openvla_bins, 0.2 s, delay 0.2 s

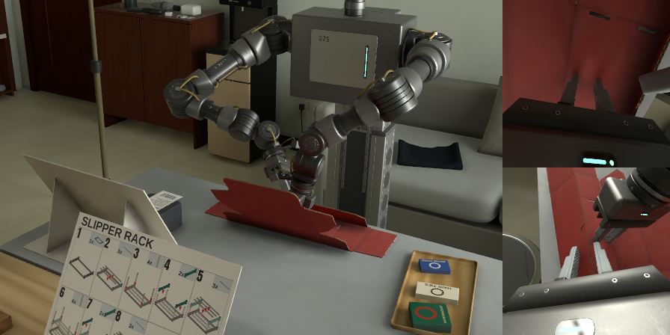R 119 86 2004, 34 89 -30, -40 -15 -90, 28. L 114 164 1946, -22 85 48, 47 -34 82, 30. Base. Camera 1684, 1 -92 -39

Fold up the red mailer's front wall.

134 113 132 151 137 135 93 128 128 128 128 128 128 70 128 128 128
